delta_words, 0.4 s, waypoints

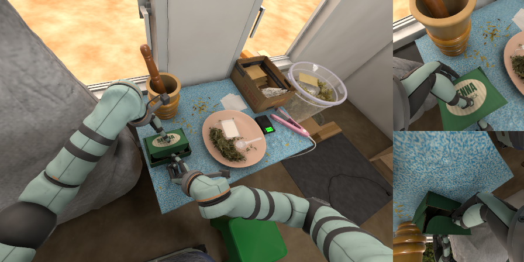R 0 480 185, -37 17 91, -41 85 -32, 0, tips 10 36 103, 16 43 105, 5 37 59. L -33 472 257, 59 73 -33, 31 -59 -75, 39, tips 13 -4 105, 12 -75 105, 5 -36 63. Base. Head -17 30. Camera 534, 13 85 51, 99 -15 0

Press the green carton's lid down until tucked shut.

R down 2 near 1t502502500i500498500m500500501 L right 2 down 3 near 4 tipaway 7 tipleft 3 close 2t500498500i501503501m500500499 B500500500
